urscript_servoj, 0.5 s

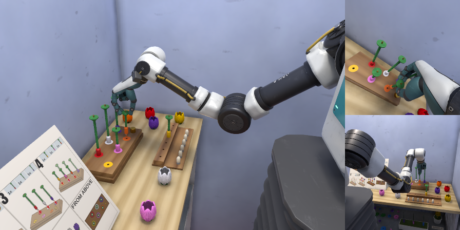R joints 38 14 80 13 -82 -1, 616 -332 156, 0 0 -100, 100 -4 0, 22, tips 14 26 125, 24 62 126, 6 63 125, -10 41 62, -22 40 56. Torso joints 418. Base. Camera 292 452 597, 16 -86 -48, -98 -20 3
servoj([0.6673, 0.2403, 1.4027, 0.2202, -1.4245, -0.0100])
rq_move(197)
set_thumb([0.014, 0.026, 0.125])
set_index([0.024, 0.062, 0.126])
set_middle([0.006, 0.063, 0.125])
set_ring([-0.010, 0.041, 0.062])
set_little([-0.022, 0.040, 0.056])
set_torso([0.418])
set_base([0.000, 0.000, 0.0000])

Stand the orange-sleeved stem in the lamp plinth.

servoj([0.6512, 0.2370, 1.3931, 0.2179, -1.3988, -0.0110])
rq_move(236)
set_thumb([0.014, 0.029, 0.124])
set_index([0.023, 0.060, 0.125])
set_middle([0.006, 0.061, 0.124])
set_ring([-0.011, 0.041, 0.062])
set_little([-0.021, 0.040, 0.055])
set_base([0.000, 0.000, 0.0001])
